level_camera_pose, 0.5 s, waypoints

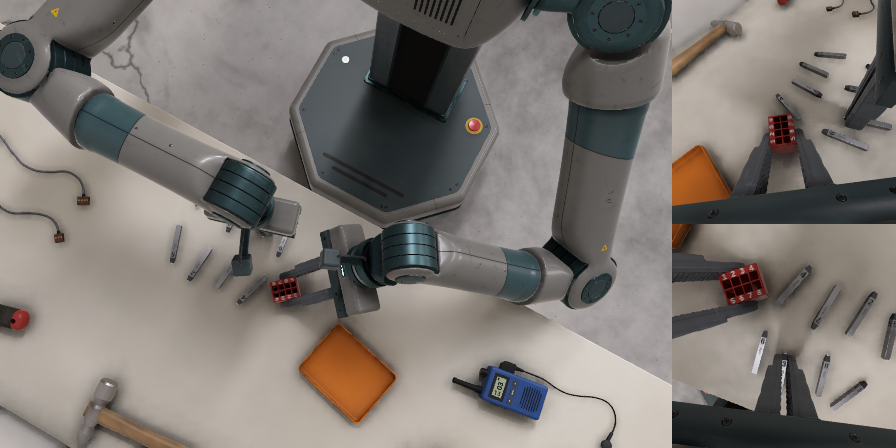R -117 991 160, 0 100 0, -98 0 22, 7. L -71 985 58, -65 75 -14, -21 0 98, 33. Camera 1003, 0 99 16, 100 0 0
R471748290500600500402500522007 L482746264435575486479500598033

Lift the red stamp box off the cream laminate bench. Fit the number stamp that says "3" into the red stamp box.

R471740288503600496402504519000 L483738264435575486480500598023
